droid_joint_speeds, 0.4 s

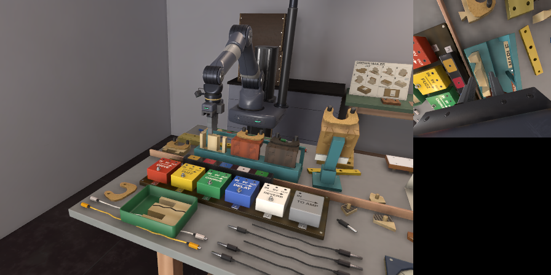R joints -4 53 54 0 73 -88, 644 41 157, -1 1 -100, -100 -2 1, 32. Torso joints 574. Base. Camera 1633 533 578, -82 -43 -38, -47 88 1

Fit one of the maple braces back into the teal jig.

[0.09, -0.27, 0.46, 0.00, -0.18, 0.54, 0.69, 0.000, 0.000, 0.000, 0.000]
